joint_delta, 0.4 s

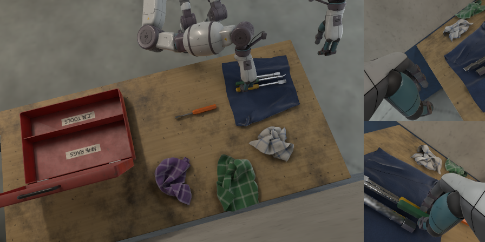R joints 97 26 -54 102 32 -99 59, 828 -45 843, 0 -1 -100, 99 -12 0, 10, tips 21 42 152, 28 72 154, 6 73 154. L joints 85 47 -25 109 50 -90 25, 804 309 934, 8 -1 -100, -99 14 -8, 36, tips 21 -30 153, 30 -86 155, 6 -86 154. Torso joints 282. Base. Camera 1279 -448 2020, -29 5 -96, 30 95 -4

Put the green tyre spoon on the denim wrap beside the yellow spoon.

R490501500501496505507490t505529489i500481492m500492496 L500500500499500500500500t500500500i500500500m500499500
